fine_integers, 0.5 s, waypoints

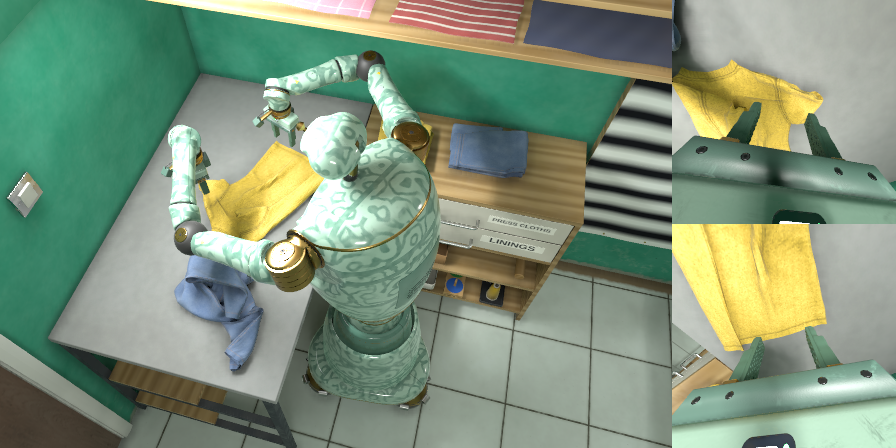R 520 -173 122, 0 0 -100, 100 3 0, 58. L 596 127 126, 3 -3 -100, 93 -38 4, 62. Base. Camera -419 635 1501, 36 -40 -84, -77 -64 -2
51987,-17295,12207,-21890,-22516,-37,5810,59594,12729,12647,25764,17299,115,6187,0,0,0

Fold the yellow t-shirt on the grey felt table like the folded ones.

58677,-20147,5029,-20750,-23658,-61,3011,65738,10144,4989,26567,14856,664,3589,-10,1,0
